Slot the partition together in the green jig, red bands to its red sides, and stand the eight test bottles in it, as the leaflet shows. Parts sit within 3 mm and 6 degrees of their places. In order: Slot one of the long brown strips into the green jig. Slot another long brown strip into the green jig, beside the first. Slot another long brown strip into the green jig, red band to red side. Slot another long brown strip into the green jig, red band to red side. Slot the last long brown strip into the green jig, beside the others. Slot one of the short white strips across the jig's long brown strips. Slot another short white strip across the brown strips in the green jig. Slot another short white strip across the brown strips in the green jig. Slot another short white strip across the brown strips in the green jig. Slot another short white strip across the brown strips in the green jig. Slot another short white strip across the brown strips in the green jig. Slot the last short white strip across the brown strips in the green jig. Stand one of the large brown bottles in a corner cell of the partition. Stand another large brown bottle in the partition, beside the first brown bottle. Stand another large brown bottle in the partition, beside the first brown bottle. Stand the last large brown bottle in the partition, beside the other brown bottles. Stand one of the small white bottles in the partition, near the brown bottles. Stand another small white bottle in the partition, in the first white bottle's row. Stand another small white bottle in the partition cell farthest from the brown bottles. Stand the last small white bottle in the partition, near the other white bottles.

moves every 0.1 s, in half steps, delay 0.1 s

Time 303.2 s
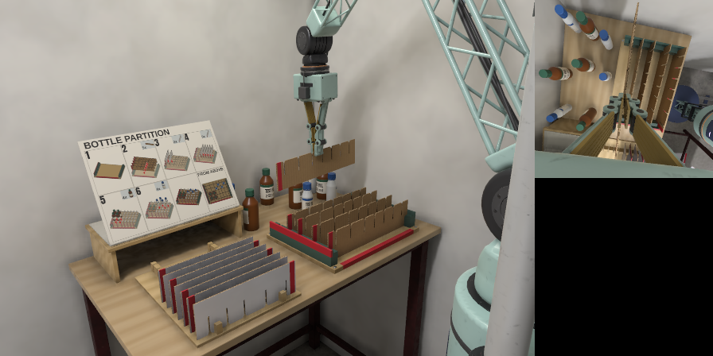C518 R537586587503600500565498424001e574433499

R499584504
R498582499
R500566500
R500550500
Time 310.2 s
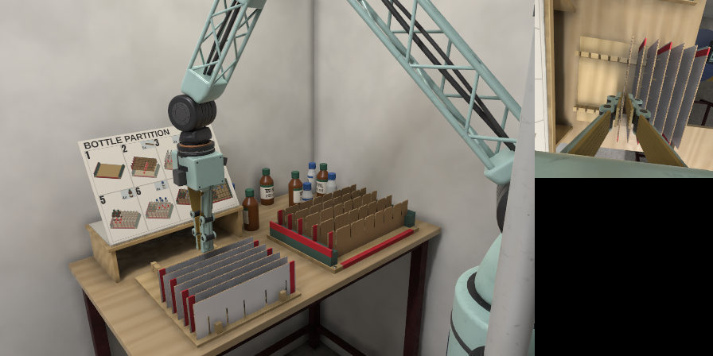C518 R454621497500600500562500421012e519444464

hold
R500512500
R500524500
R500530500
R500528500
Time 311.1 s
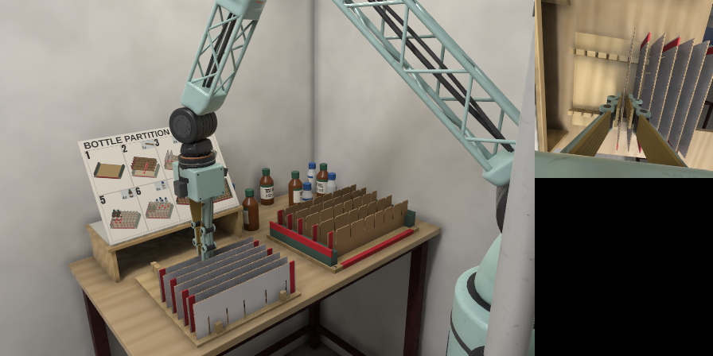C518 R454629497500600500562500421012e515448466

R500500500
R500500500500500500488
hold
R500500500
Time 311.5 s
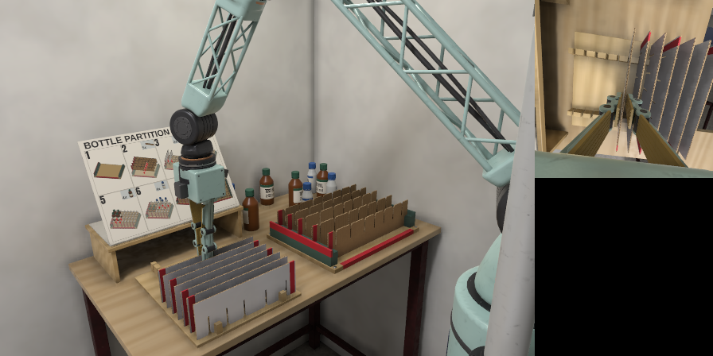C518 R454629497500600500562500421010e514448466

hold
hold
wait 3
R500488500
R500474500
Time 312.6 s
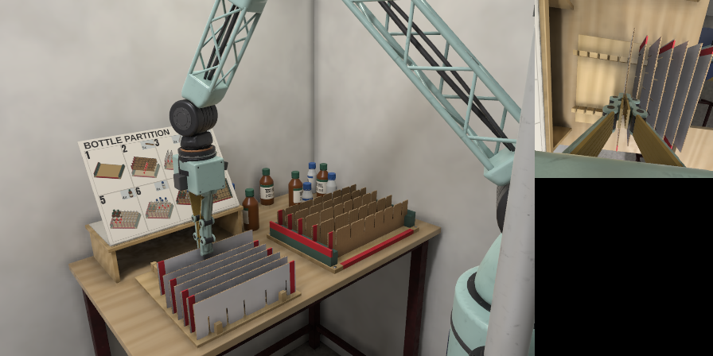C518 R454623497499600500562500421001e518445464

R500426500
R502420501
R510430508499494497500
R522450516499486497500
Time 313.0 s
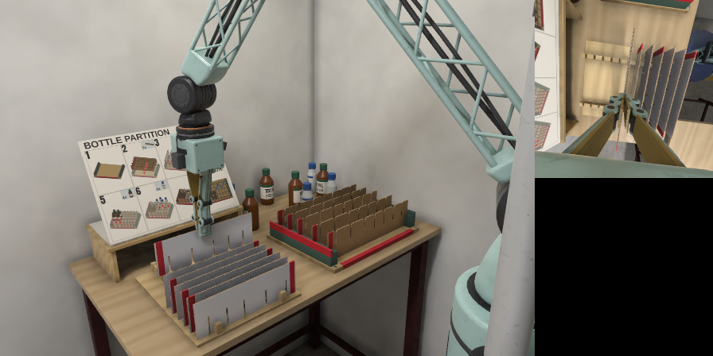C518 R454609497499600500562501421001e526437460

R540468526499474497500
R554476533501466498500
R561482537500464500500
R561488539501462498500
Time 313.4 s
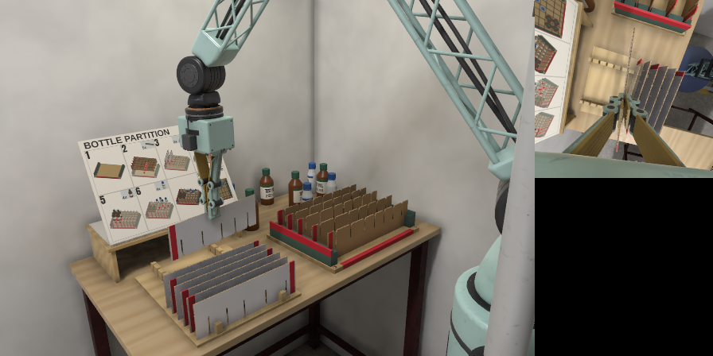C518 R462600502500600500574500433001e535432460

R563490540501462498500
R561490539501462496500
R563492540501462496500
R561492539501462496500
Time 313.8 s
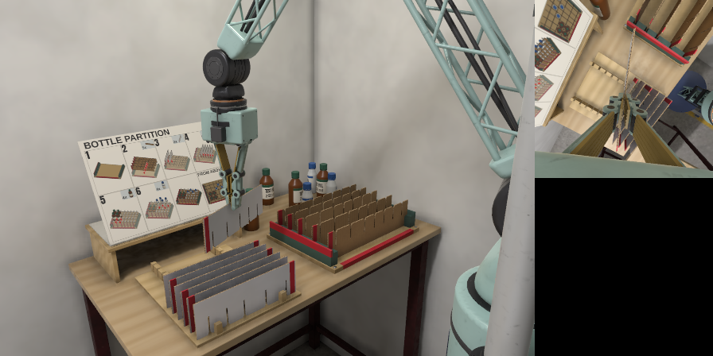C518 R475598510499600499590501456001e543428463

R563490538501462498500
R561492537501462498500
R561492539501462496500
R561490539501462496500
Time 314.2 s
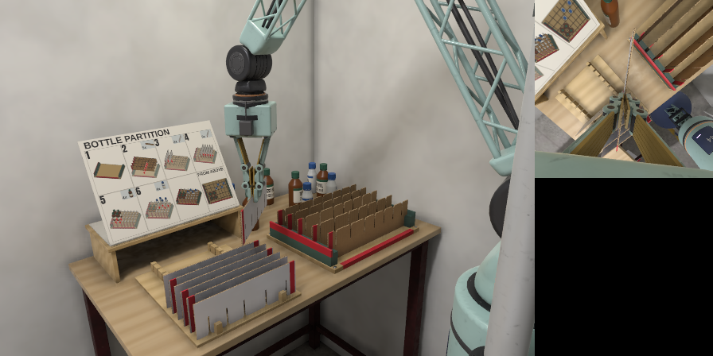C518 R488596518499600499599501483001e551426466

R563490538501462496500
R563492538503462499500
R561492539503462499500
R561490539501462496500
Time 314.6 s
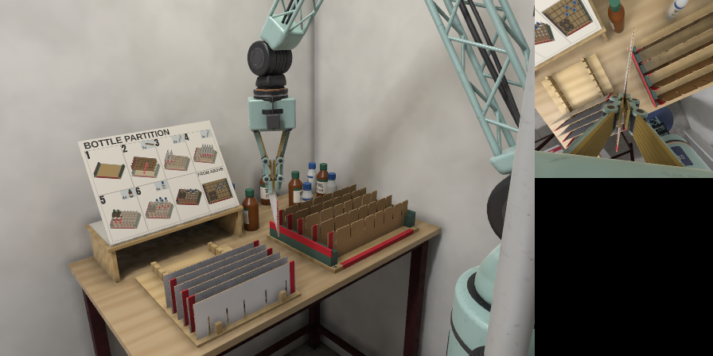C518 R501594526499600499599501511001e559424469

R561492539501462496500
R561494539501462496500
R563496538501462498500
R561500537501464498500
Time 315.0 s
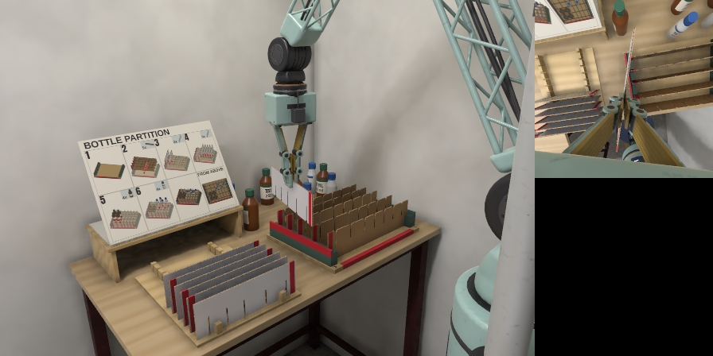C518 R514592534499600499592501539001e566422472

R554508533503468499500
R542516527503474497500
R524532516503484497500
R510546508501494496500
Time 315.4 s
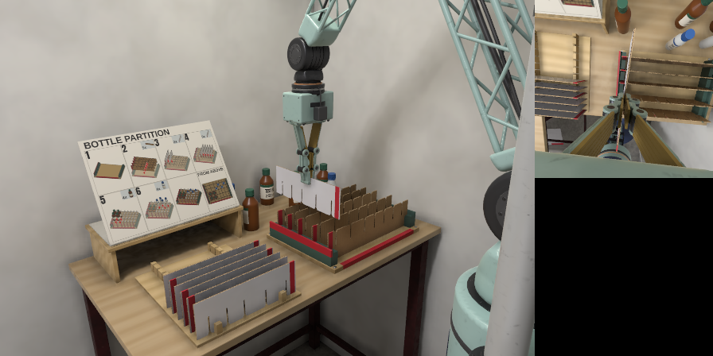C518 R526594541499600499580501560001e571422476

R501548503
R500536500
R499520497502500501500
R500508500
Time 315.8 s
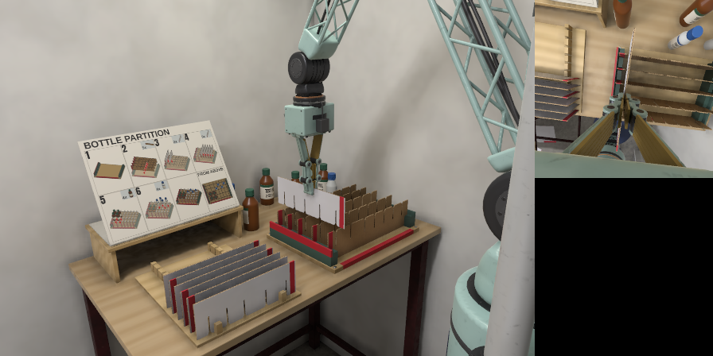C518 R527603542501600499578500562001e568426481

R500500500
hold
hold
R500508500
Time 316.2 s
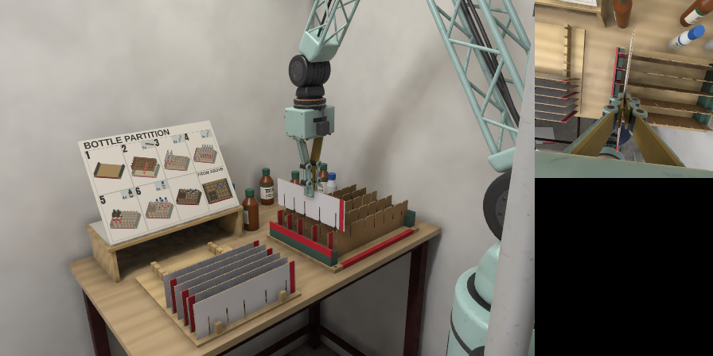C518 R527604542501600500578500562001e567426482

R500516500
R500522500
R500524500
R500530500
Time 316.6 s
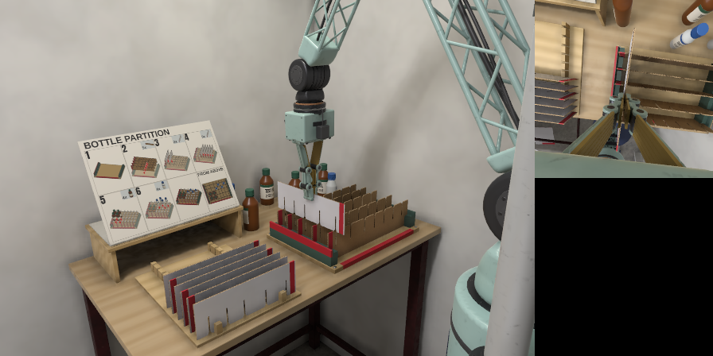C518 R527607542501600500578500562001e566427483

R500536500
R500544500
R500552500
R500554500
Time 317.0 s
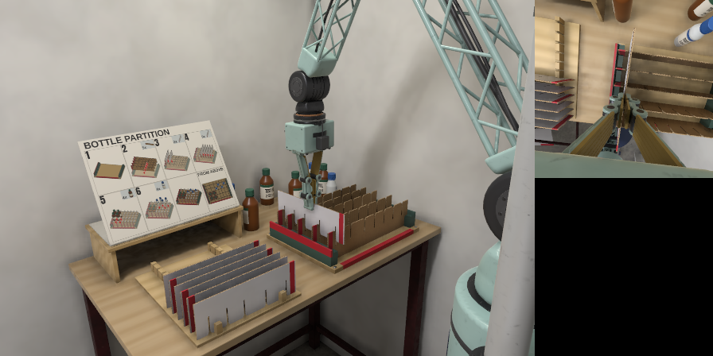C518 R527615542501600499578500562001e563431488

R500550500
R501542498
R500534500
R500524500
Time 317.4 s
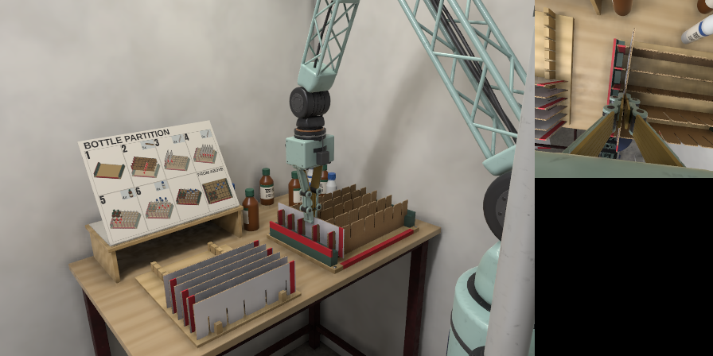C518 R527625542500600500578500562001e558436495

R500514500
hold
hold
hold
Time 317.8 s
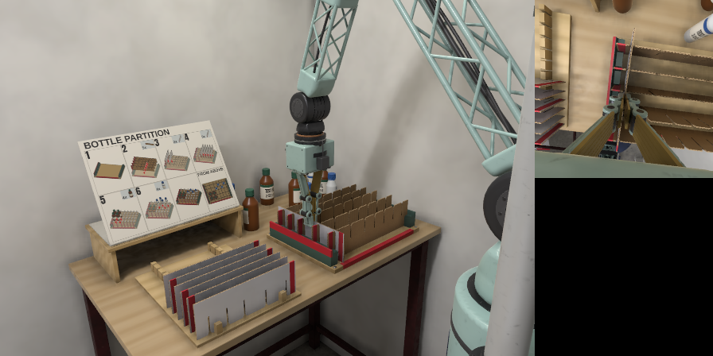C518 R527628542500600500578500562001e557438497

R500500500500500500500
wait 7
R500500500500500500510
R500500500500500500506
hold
hold
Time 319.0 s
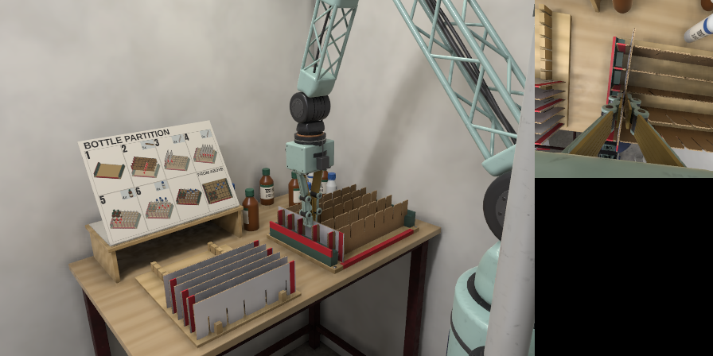C518 R527628542500600500578500562013e557438497

hold
hold
hold
hold
R500480500
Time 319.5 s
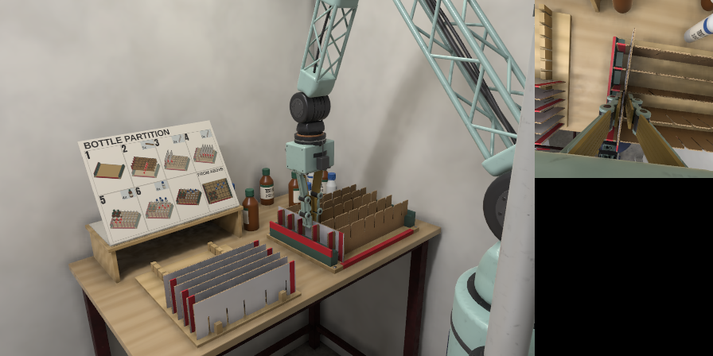C518 R527628542500600500578500562012e557438497

R498460499
R494450494498496499500
R485454489498488499500
R470466477498478499500
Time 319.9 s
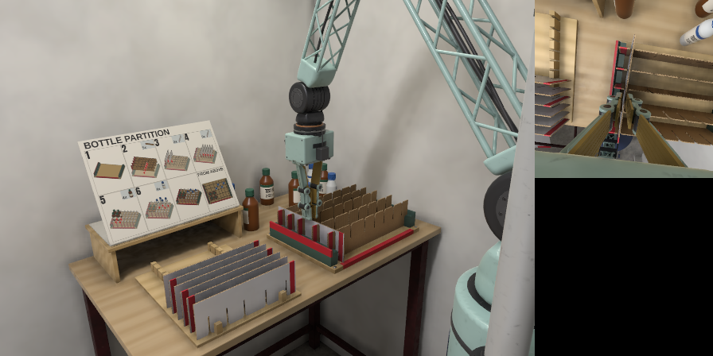C518 R526620541500600500577500564012e560435492

R456476466500470500500
R446488461500464500500
R444492458500462500500
R442494458497460501500
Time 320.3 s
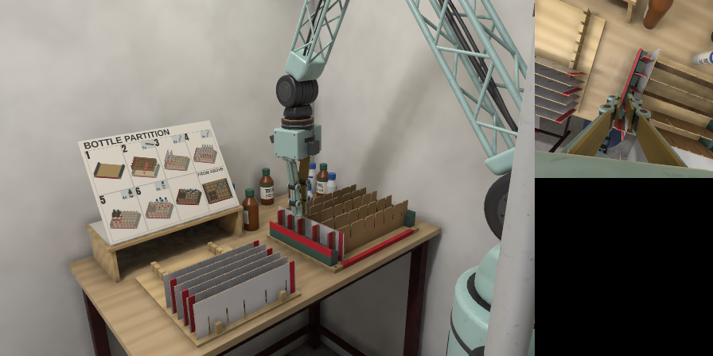C518 R516615534501600500561499580012e557432485

R442496458497460501500
R442498458497460501500
R443498456499462502500
R445500456499462502500
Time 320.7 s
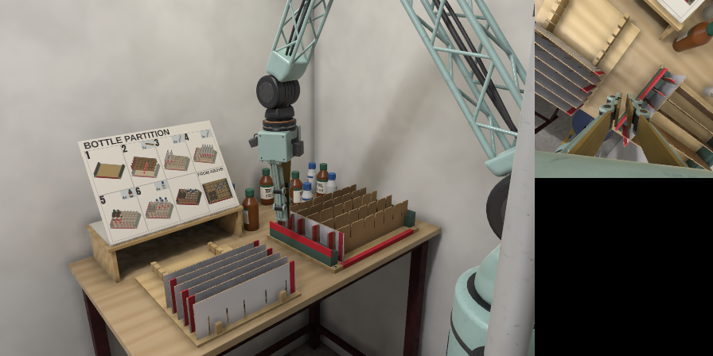C518 R504615525501600500535499594012e550432479

R445498456497462503500
R442498458497460503500
R442498458497460501500
R442498458497462501500
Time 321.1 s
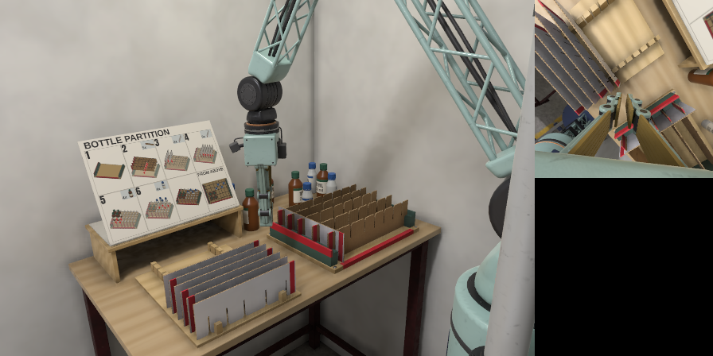C518 R493614516501600501507499600012e544432474

R442500458497462501500
R445498456497462503500
R443498456499460504500
R444498458499460504500
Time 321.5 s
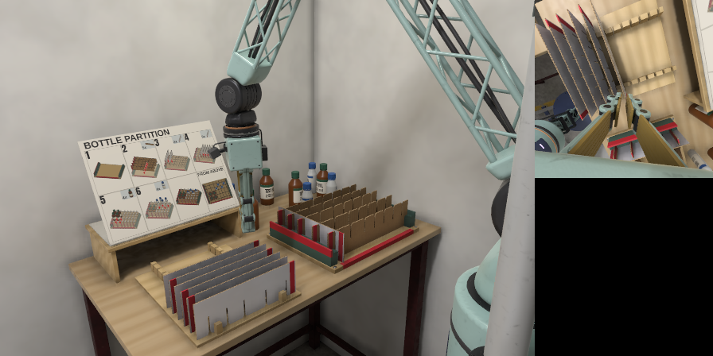C518 R480614507501600500478500598012e537434468

R442502458499462502500
R442504458497462501500
R444508458497462501500
R454516466497468503500
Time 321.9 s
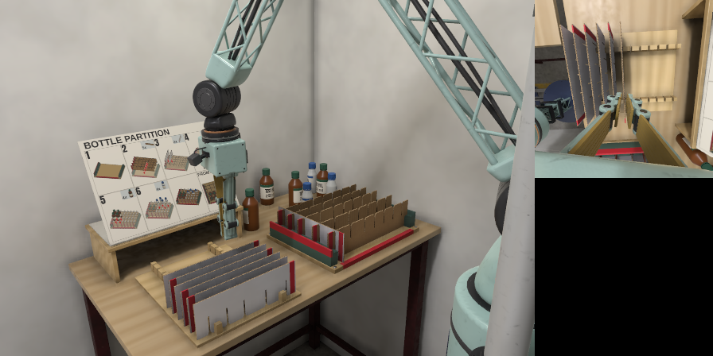C518 R468614498501600501451500587012e531435463

R465524473499476504500
R482530485499486504500
R494532494
R500522500
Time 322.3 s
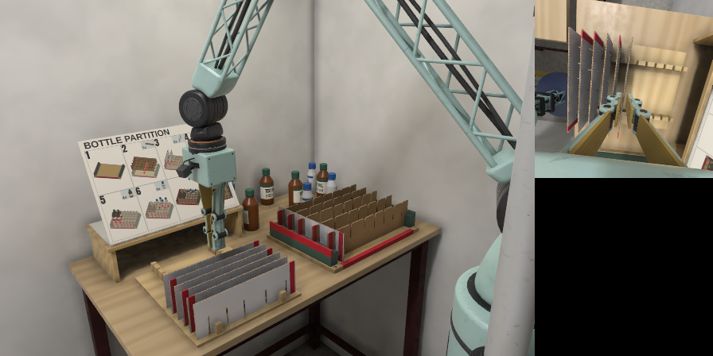C518 R462619493501600500438500579012e524439461

hold
hold
hold
hold
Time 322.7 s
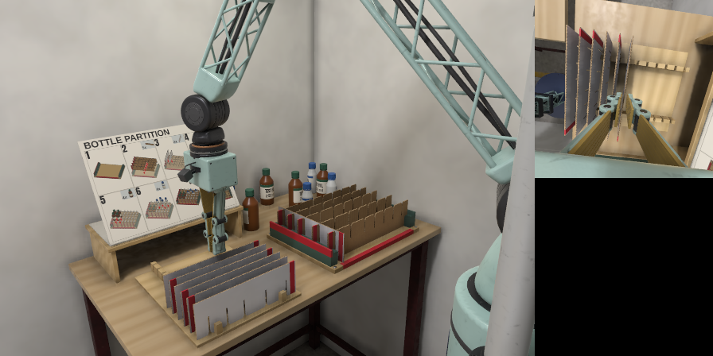C518 R462621493500600500439500579012e523440462

hold
R499512502
R500524500
R500532500
R500528500
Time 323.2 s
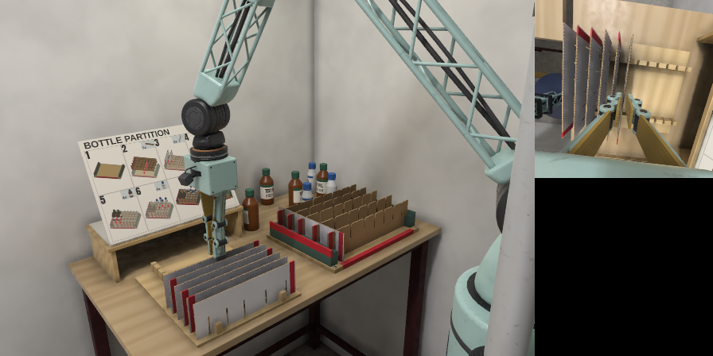C518 R462624494500600500439500579012e521442463

R500524500
R500520500
hold
R500504500
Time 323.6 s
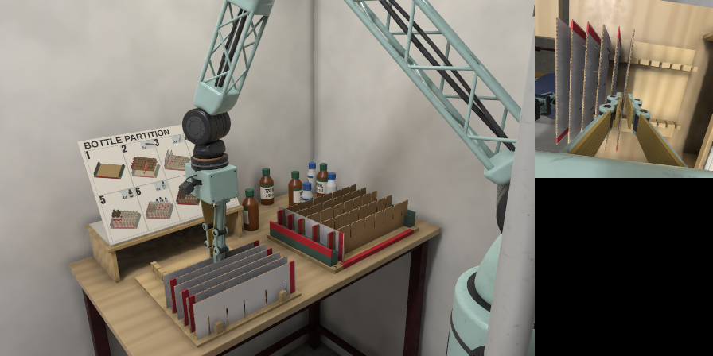C518 R462629494500600500439500579012e518445465

hold
R500500500500500500488
hold
hold
hold
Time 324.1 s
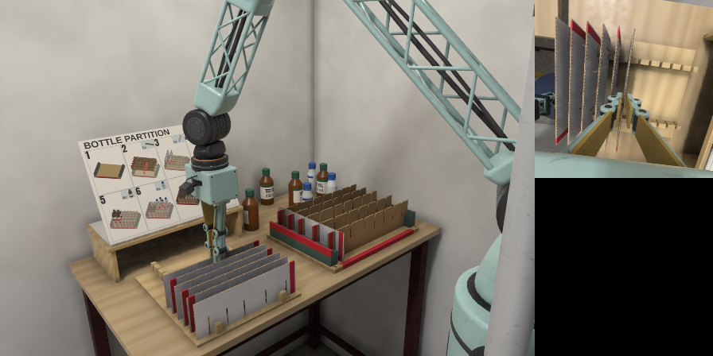C518 R462629494500600500439500579003e518445465

hold
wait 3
R500488500
R500476500
R500466500
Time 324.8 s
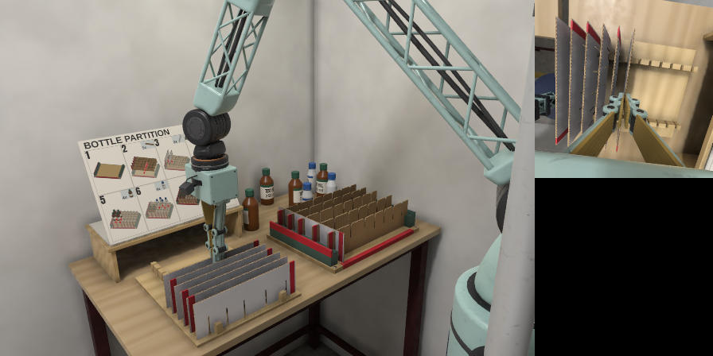C518 R462629494500600500439500579001e518444464

R499466502
R500456500
R500444500
R500428500
